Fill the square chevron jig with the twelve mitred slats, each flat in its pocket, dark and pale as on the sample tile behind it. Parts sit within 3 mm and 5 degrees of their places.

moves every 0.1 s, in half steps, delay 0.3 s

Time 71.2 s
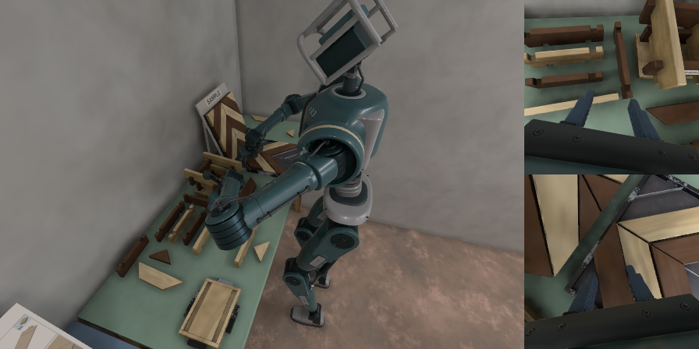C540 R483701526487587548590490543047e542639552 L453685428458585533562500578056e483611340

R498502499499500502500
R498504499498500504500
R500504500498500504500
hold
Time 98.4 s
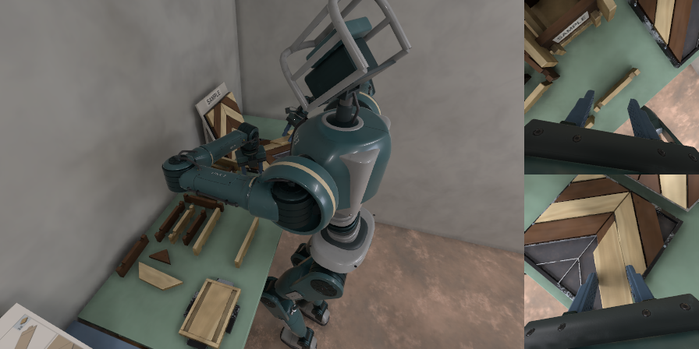C540 R535688552452586485454490588047e608606512 L490669450504599515597493525055e445607379

B498514494
B498510496
B499507497
hold
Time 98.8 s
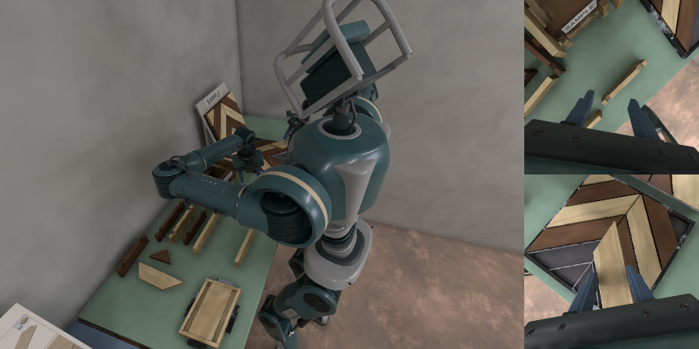C540 R536688544451586486457490590047e608606504 L488668444504599515597493522055e442607375

hold
hold
hold
hold
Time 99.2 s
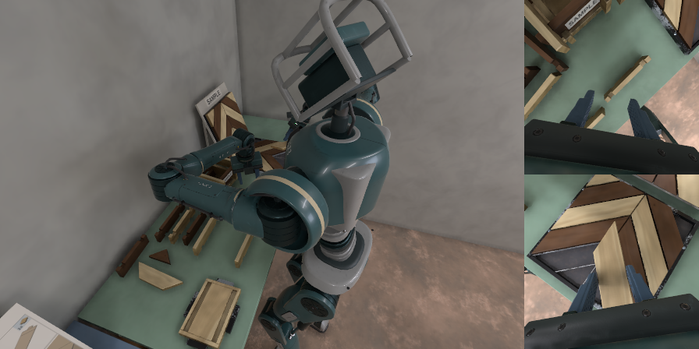C540 R536688542451586487457490590047e607606502 L487669442504599515597493521055e441607374

hold
hold
R498510499 L500496500500508500500
R497524496 L497494496502516501500
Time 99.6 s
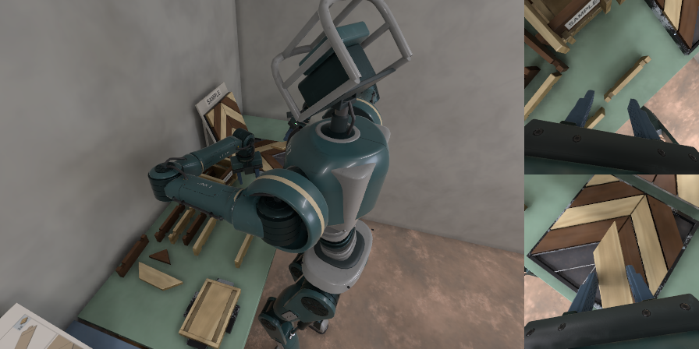C540 R536688542451586487457490590047e607606502 L487669443504599515597493521055e441607374

R495534496 L491492491504526502500
R497538496 L486492487504534502500
R499530497 L478492481504538502500
R499518497 L473496474504538500500
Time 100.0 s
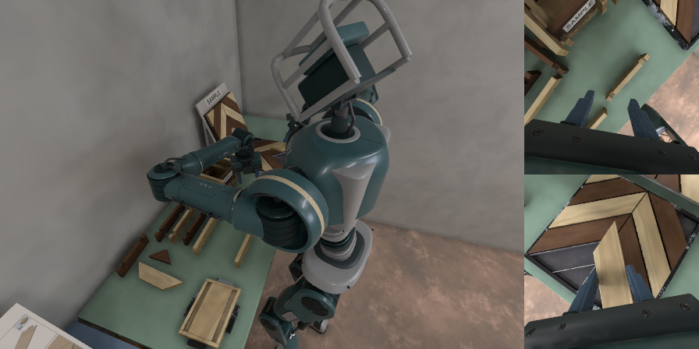C540 R535692542451586486457490590047e606607503 L486668442505599516599493510055e440607372

L463500465504538500500
L457504460503538499500
R500500500 L453506455502538501500
L448508451504540502500
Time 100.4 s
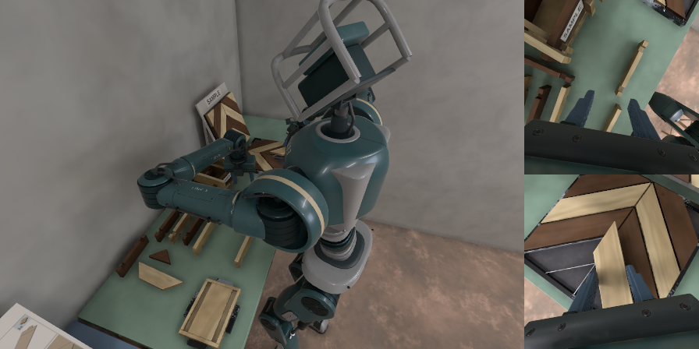C540 R535697541451586487457490590047e604608503 L481667436509598517598494482055e436606363

L444512445504540500500
L439514442504538500500
L438516440503538499500
L434516438503538499500
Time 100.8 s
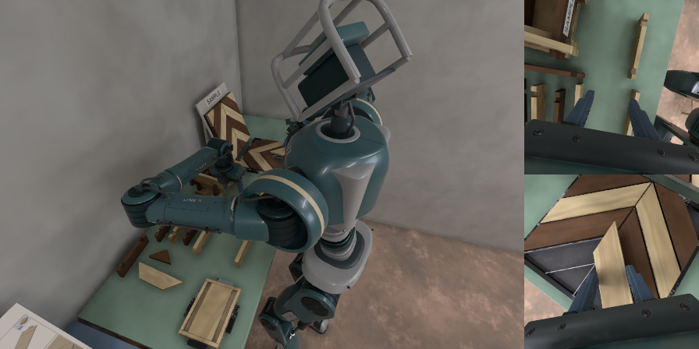C540 R535697541451586487457490590047e604608503 L470668426513598516589495455055e433607348

L430518433503538499500
L430518433504538497500
L429520431504538497500e509498435
L428522433503540499500
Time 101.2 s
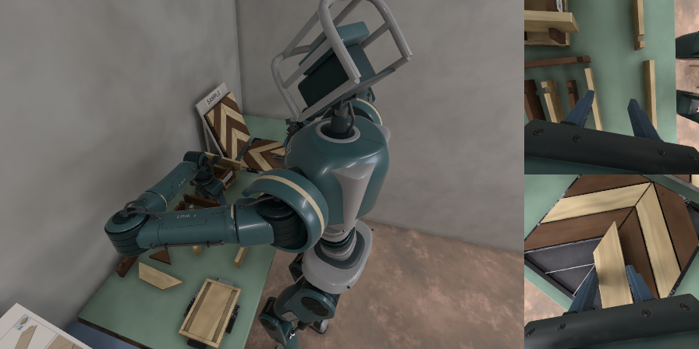C540 R535697541451586487457490590047e604608503 L456672413518597514574496432055e432609331

L426522432503540499500
L427524430503540499500
L429524431504538497500
L432524433504538497500
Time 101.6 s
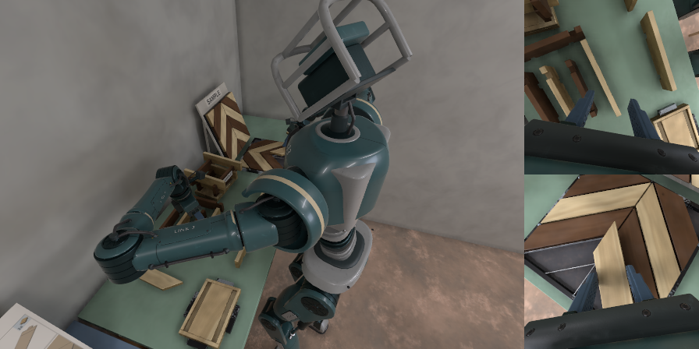C540 R535697541451586487457490590047e604608503 L441676398524597511552497414055e434609319

L435522436503538499500
L437522437501540498500
L440522440501540498500
L444524445501540498500
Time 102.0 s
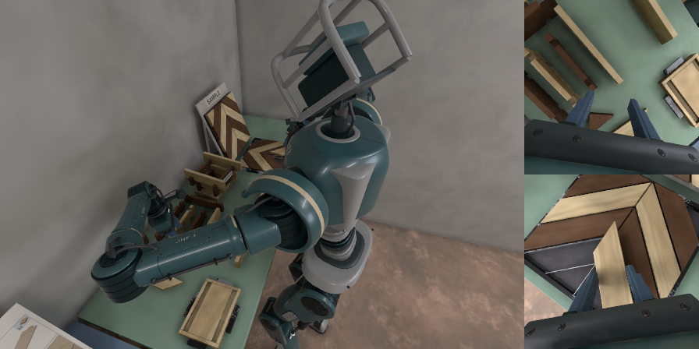C540 R535697541451586487457490590047e604608503 L426681383528596506526498403055e436611312

L450524447502538496500
L454522452502538496500
L458520458501538498500e495500515
L465518461499538497500
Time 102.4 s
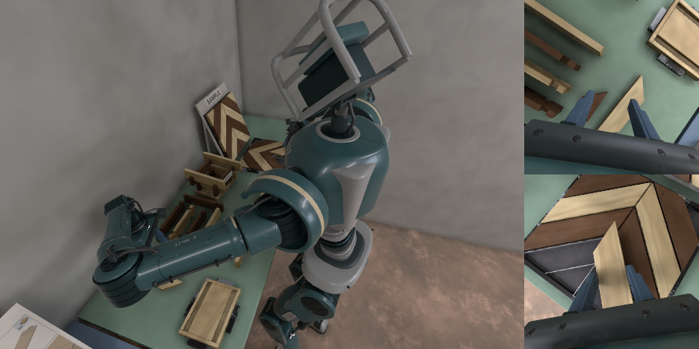C540 R535697541451586487457490590047e604608503 L414686371531595498498499400055e437612312

L473516469499536497500
L483514476501532498500
L488514483500522500500
L494514488500512500500
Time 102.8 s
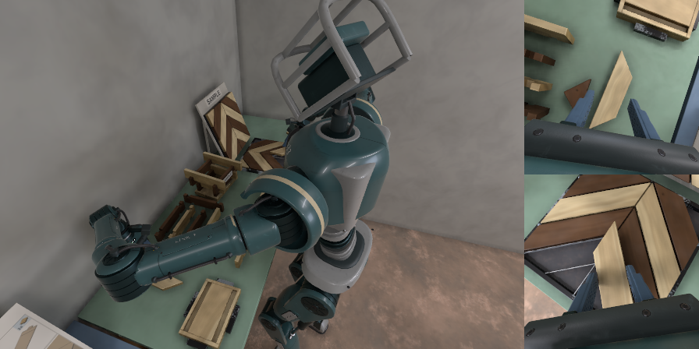C540 R535697541451586487457490590047e604608503 L407690363533594490471500404055e436613316

L498510495
hold
hold
R513500506 L506506501
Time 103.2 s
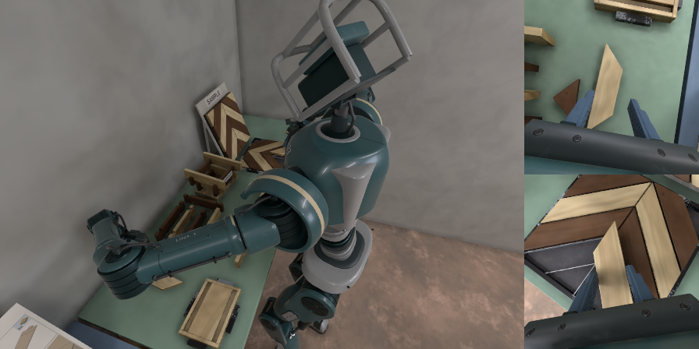C540 R535697541451586487457490590047e604608503 L405693360532594487460500408055e436614316

R523500511501500498500 L511512501
R520506509 L515520501
R507512503 L514522502
R500520500 L513526502
R500522500 L510528502
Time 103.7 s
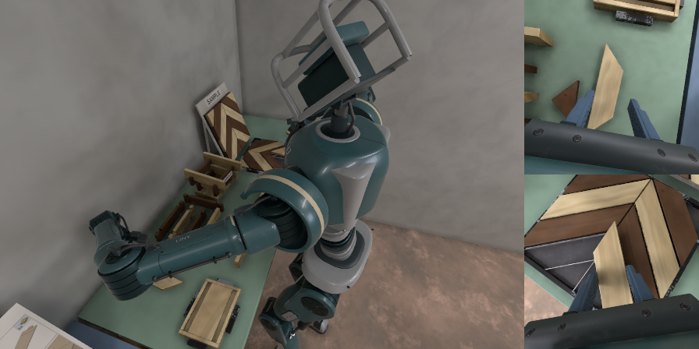C540 R538697543452587487457490590047e605608503 L407694361532594487460500408055e436615316

R500518500 L508528502
R501508498 L506528501
R502502496 L505524498
L503518499
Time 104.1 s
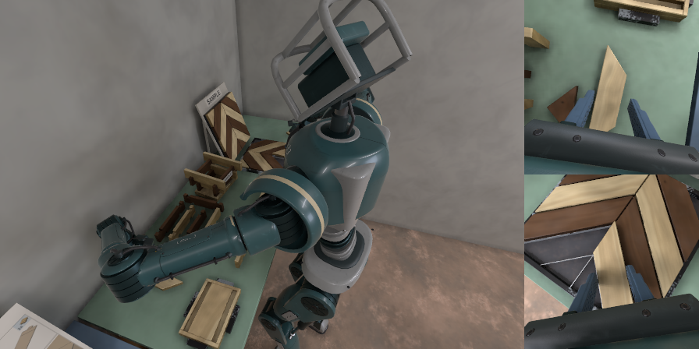C540 R538701543452587487457490590047e603610504 L409700361532594487460500408055e436617317

R501502498 L500512500
R500504500 L500508500
R500504500498500499500
hold
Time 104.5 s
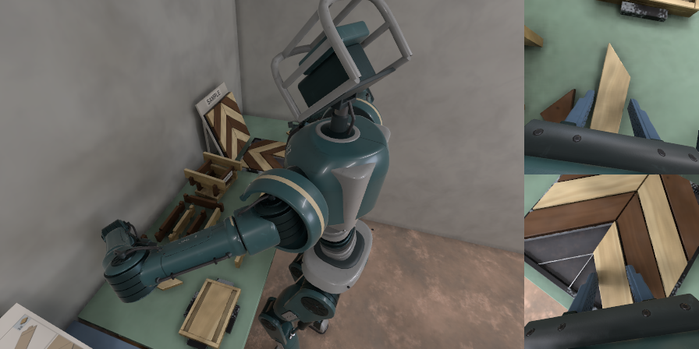C540 R539701542452587487457490590047e603610503 L410705361532594487460500408055e437619317

hold
hold
hold
L500498500
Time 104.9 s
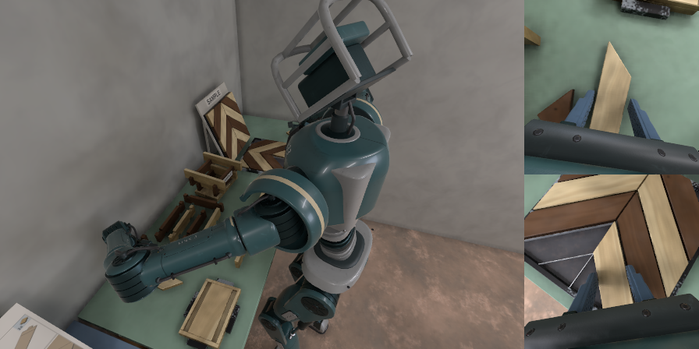C540 R539702543452587486457491590047e602610504 L410705361532594487460500408055e437620318

R500504500500500500513 L500498500500500500484
L500498500
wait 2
R500500500 L499498502
R500488500 L500486500
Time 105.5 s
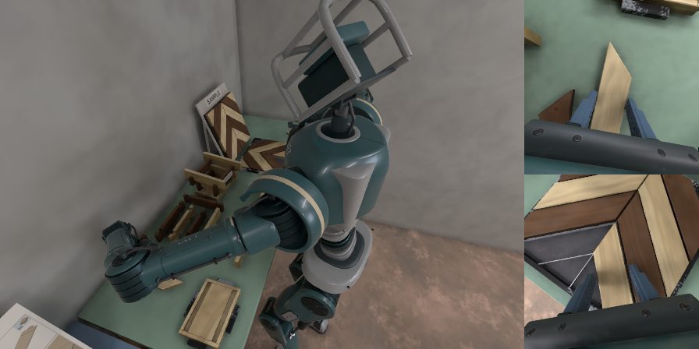C540 R539702542452587486457491590060e602610504 L410705361532594487460500408047e437619317

R499474502 L500468500500500500490
R499464502 L500438500
R500466500 L500418500
R500478500 L500440500
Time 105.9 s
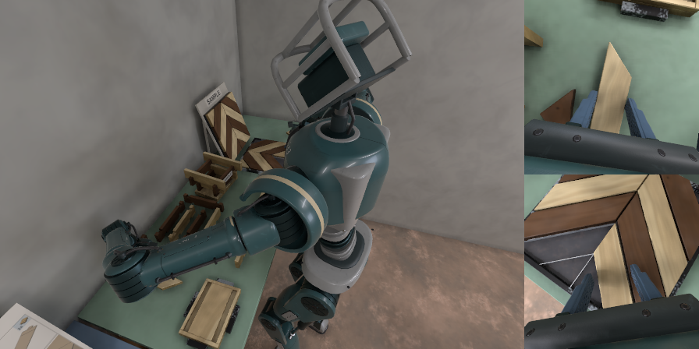C540 R538699543452587486457491590060e604609503 L410702361531594487460500408047e437618316

hold
R500500500 L500498500
hold
hold
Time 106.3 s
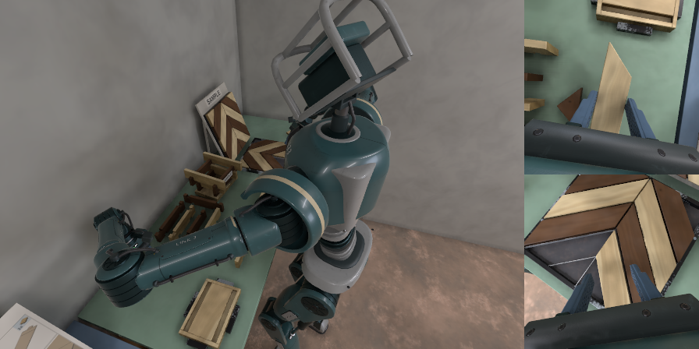C540 R538694543452587486457491590060e606607503 L410690361531594487460500408047e437613313

hold
hold
R499498502500508500512 L503496504500492500500
R499494502500518500500 L507490508500484500500
R502488505498528499500 L522486519501472498500
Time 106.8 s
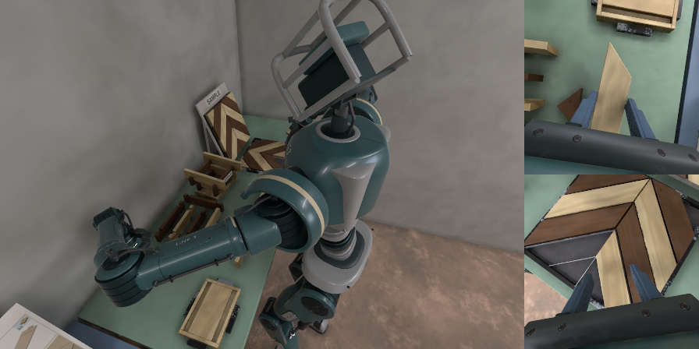C540 R539695543452587486457491590060e606607503 L410690361532594487460500408047e437613313

R504486511498534499500 L537482533503464499500
R507484514498536499500 L556484551503462499500e505492485
R508484515498538499500 L570484562503462499500e502492492
R509482518498538499500 L581486572503462499500e499494497
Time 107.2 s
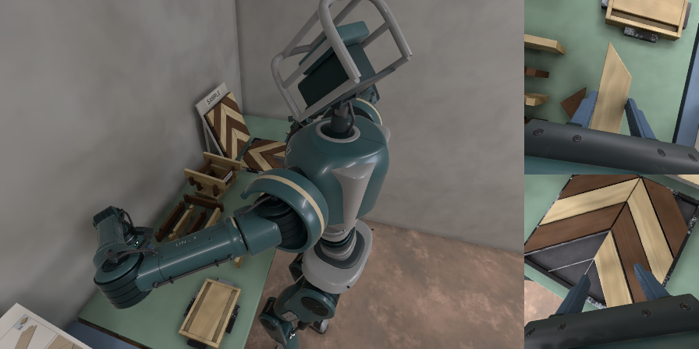C540 R539693543451587493471492595072e609605501 L413688364534594492475501403047e437613310

R509482518498538499500 L586488576503464499500
R512480521497538501500 L587490579503466499500
R514480522497538501500 L588492580503468499500
R516482523497538501500 L589494578503470499500
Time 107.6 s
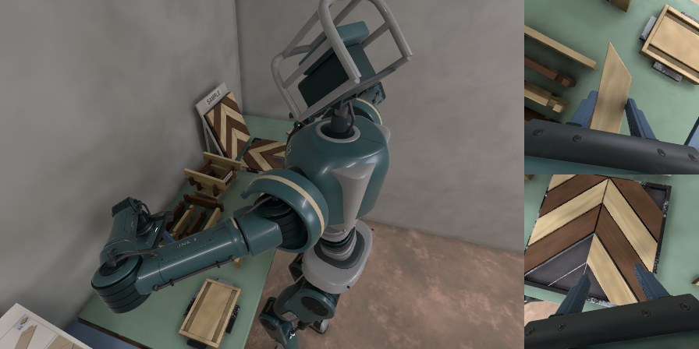C540 R540689547451587506498493600072e614604498 L428685377534594503502503400047e437612310

R516482523498536499500 L587496577503472499500
R517484524498538499500 L587496577503472499500
R516484523497538501500 L587496577502472501500
R517484524497538501500 L586496576502474501500
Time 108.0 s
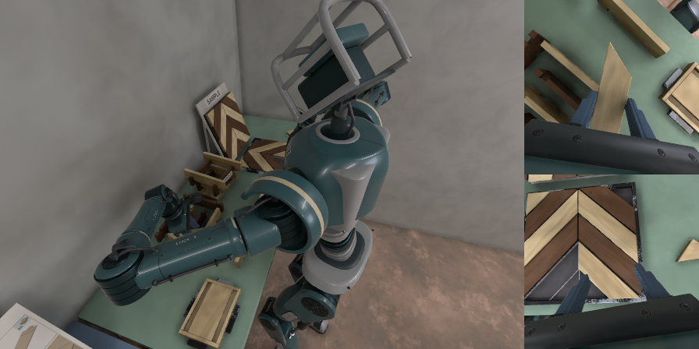C540 R543685551453586518526494596072e617602496 L447684394532594512525504403047e435614316

R517484524497538501500 L587498577500474500500e492510578
R515486520497538501500 L587500577500474500500e496510587
R515488520497538501500 L587500579502472501500
R515492520497538501500 L586500576502472501500
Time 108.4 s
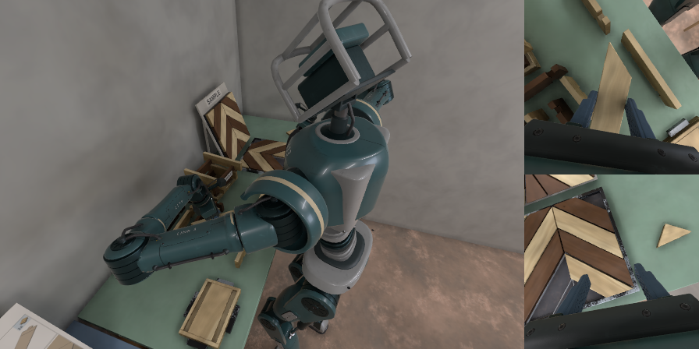C540 R547681556459587528551496586072e619601495 L465683411528594519543505410047e433617331

R514494518499540502500 L587500577502472501500
R511496514499540502500 L586500576502472501500
R510500511499538502500 L586502576502470501500
R509504509499530502500 L586504576502470501500
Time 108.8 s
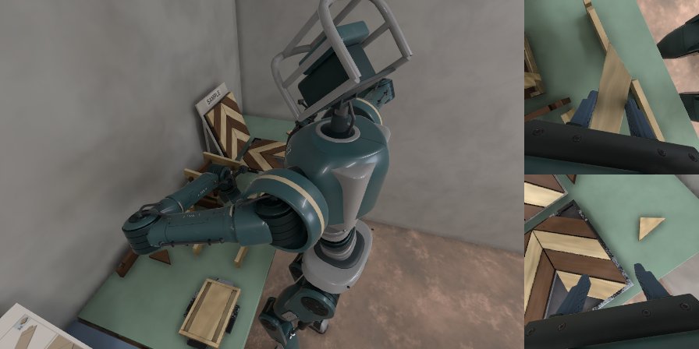C540 R550679561467587537573498568072e619600495 L484683427523594525560506420047e436621351

R506506505499520502500 L583506577502468501500
R503504504500510500500 L582506574504464502500
L580508573504462502500
L569512564501462503500
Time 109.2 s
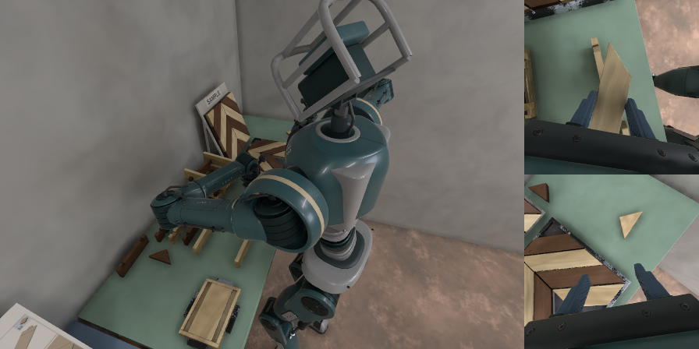C540 R552679563475586544587500549072e618600496 L502684444517594530575507435047e445626373

L557514552501462503500
L540516537501470503500
L523518522502480501500
L508512511
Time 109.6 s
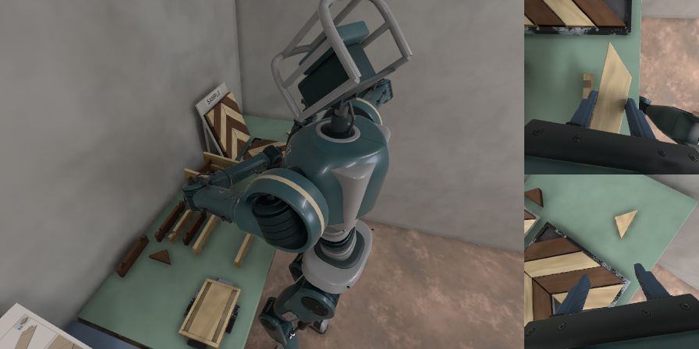C540 R553680563477586545589500546072e617601496 L518686458506594534590509458047e461631390

hold
L500500500500500500500
hold
hold
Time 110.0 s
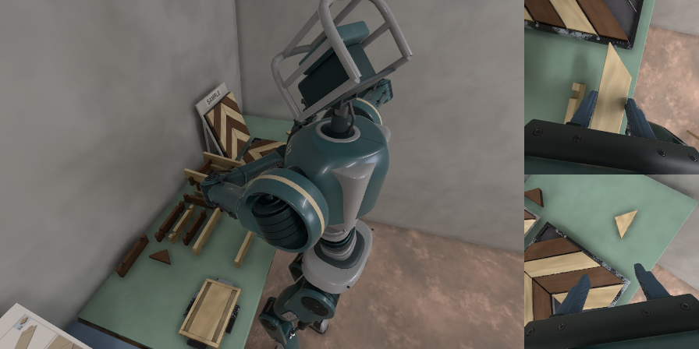C540 R552679563477586545589500546072e617601496 L522689463501593536595510470047e466633393

B500498502
B499496504
B497493507
B496489510
B496486514
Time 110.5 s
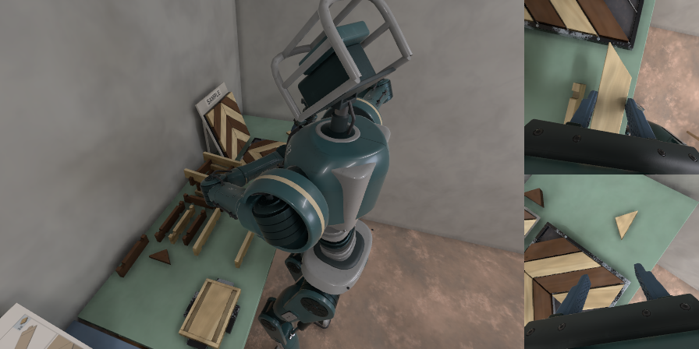C540 R552679564477586545588500547072e617601497 L522689463501593536595510470047e466633393

B495483517
B494481519
B493478521
B493476524
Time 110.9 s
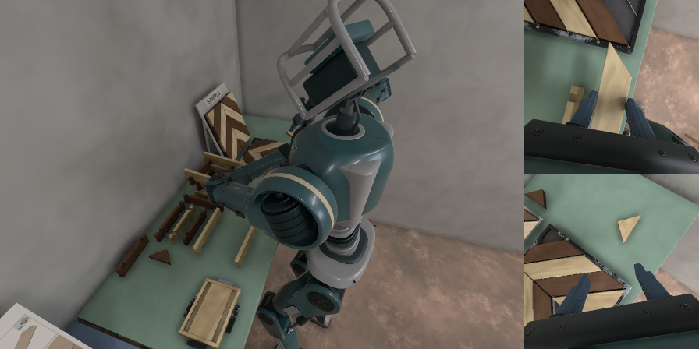C540 R549680567475586544586500550072e617601503 L524689465500593536596510474047e470633393

B492473527
B491471529
B490469531
B490467533
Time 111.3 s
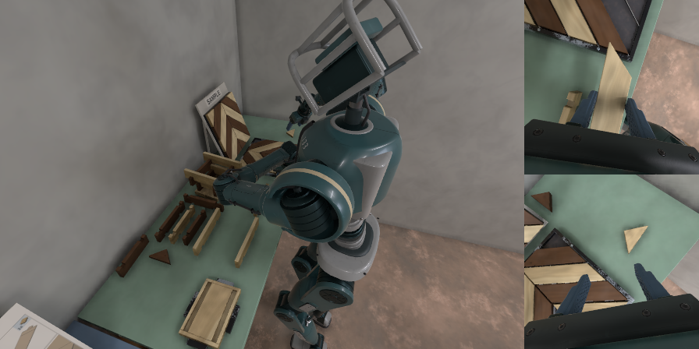C540 R544679573472586542583500556072e617601514 L526689470497593535598510481047e478633394

B490464535
B489463537
B489462538
B489461538
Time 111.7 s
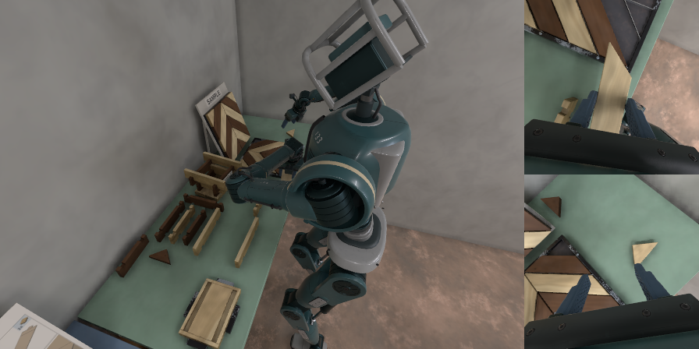C540 R537679581468586539577500564072e614601529 L528689476494593535599510490047e488633397

B489460539
B488459540
B488459541
B488459540
